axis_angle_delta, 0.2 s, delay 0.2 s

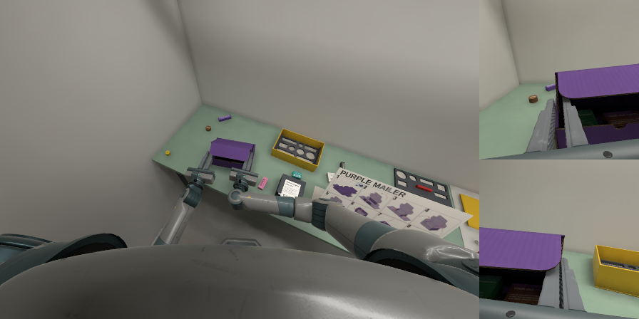R 596 -28 115, 97 -21 -11, -21 -98 -4, 2. L 590 180 120, 98 -15 -14, -15 -99 4, 14. Base. Head 3 57. Camera 123 3 807, 54 3 -84, 5 -100 0

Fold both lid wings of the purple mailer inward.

right position: 0.0 0.1 -0.1; rotation: -0.61 0.51 -0.61 0.3; gripper: 0.0
left position: 2.5 3.9 4.1; rotation: 0.33 0.85 -0.40 16.2; gripper: 0.9
base: 0.0 0.0 0.0
